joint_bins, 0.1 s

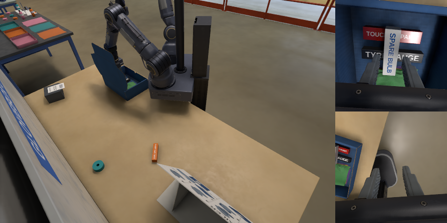R joints -12 14 -18 90 -16 75 8, 445 -307 1147, 0 0 -100, -17 -98 0, 38. L joints -35 60 -12 92 -12 39 4, 454 -23 887, 0 0 -100, -56 -83 0, 37. Torso joints 588. Base. Camera -198 1098 1675, 18 -69 -70, -98 -19 -6

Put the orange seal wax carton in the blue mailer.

128 128 128 128 128 128 128 87 126 123 128 128 128 133 129 85 128 128 128 128
